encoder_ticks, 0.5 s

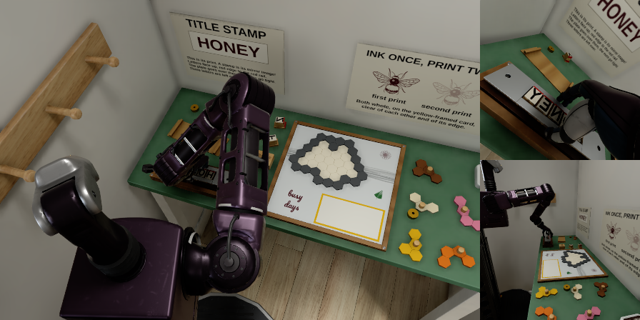R joints 106 8 -131 123 53 -76 144, 423 -2 46, 1 3 -100, 96 -29 0, 47, tips 13 15 105, 20 77 107, 6 73 105, -8 36 47, -18 35 43. Torso joints 674. Base. Camera -140 -249 980, 54 11 -84, 4 -99 -10
3255,2135,558,3451,2645,1185,3692,47,13,15,105,20,77,107,6,73,105,-8,36,47,-18,35,43,674,0,0,2048

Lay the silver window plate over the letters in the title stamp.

3233,2131,549,3441,2625,1184,3699,33,13,26,103,20,77,107,5,63,104,-9,35,47,-18,35,43,674,0,0,2048
